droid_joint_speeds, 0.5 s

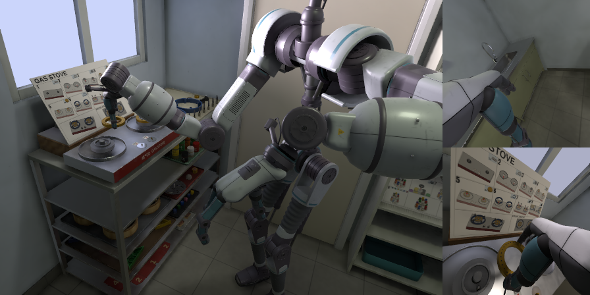R joints 42 -1 12 98 -49 -113 56, 668 -422 181, 0 -1 -100, -5 -100 1, 62, tips 22 2 153, 22 113 155, 9 56 78. L joints 69 92 -64 131 61 -58 48, 520 422 292, 0 0 -100, -100 0 0, 119, tips 22 14 152, 30 -130 154, 6 -130 154. Torso joints 552. Base. Camera 776 829 755, -40 -77 -50, -90 42 7

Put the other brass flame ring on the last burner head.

[0.08, -0.02, -0.19, -0.35, 0.10, 0.06, 0.35, 0.61, 0.000, 0.000, 0.000, 0.000, 0.000, 0.000, 0.000, 0.000, 0.000, 0.00, 0.00, 0.00, 0.00, 0.00, 0.00, 0.00, 0.00, 0.000, 0.000, 0.000, 0.000, 0.000, 0.000, 0.000, 0.000, 0.000, 0.000, 0.000, 0.000, 0.000]
